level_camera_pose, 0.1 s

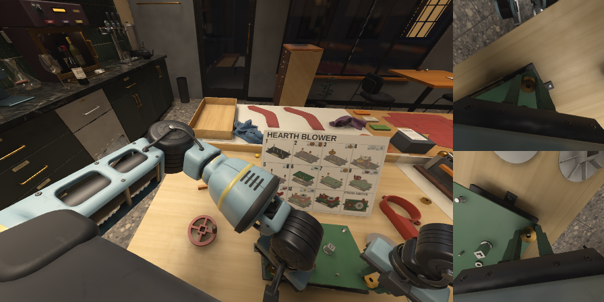R 363 494 76, 0 100 0, 58 0 -81, 27. L 123 495 100, 0 100 0, -68 0 73, 27. Base. Camera 562, 0 65 76, 100 0 0
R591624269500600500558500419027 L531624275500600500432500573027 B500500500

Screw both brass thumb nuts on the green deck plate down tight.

R591623269501600500514500401017 L531624276500600501475499597017
